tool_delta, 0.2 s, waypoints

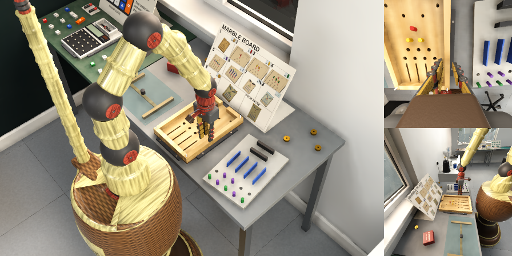R -14 1416 1133, 0 100 2, 69 1 -73, 25. Camera 1499, -4 77 64, 100 5 0

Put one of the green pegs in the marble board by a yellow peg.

R454552500498500496500
